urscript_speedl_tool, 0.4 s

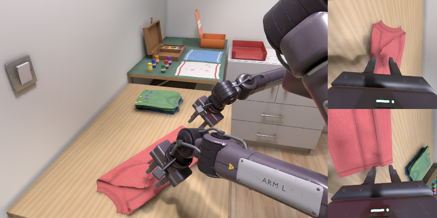R 117 530 776, -41 85 33, -60 -53 60, 37. L -34 519 492, -48 83 28, -59 -54 60, 37. Base. Camera 595, -1 51 86, 100 1 0

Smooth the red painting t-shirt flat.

speedl(in_tool([-0.014, 0.024, -0.055, 0.16, -0.01, 0.00]), a=5) # right
rq_move(169) # right
speedl(in_tool([-0.017, 0.075, -0.035, 0.04, -0.12, 0.19]), a=5) # left
rq_move(169) # left
set_base([0.000, 0.000, 0.000])
